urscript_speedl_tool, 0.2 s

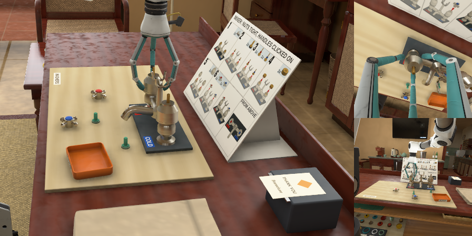R -38 525 1233, 0 100 0, 10 0 -99, 56, tips 0 -33 199, 30 18 199, -31 18 199. Base. Camera 626, 3 45 89, 100 -6 0

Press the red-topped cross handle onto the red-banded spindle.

speedl(in_tool([0.000, 0.000, 0.000, 0.00, 0.00, 0.00]), a=5)
rq_move(161)
set_thumb([0.000, -0.006, 0.002])
set_index([0.000, 0.000, 0.000])
set_middle([0.000, 0.000, 0.000])
set_base([0.000, 0.000, 0.00])
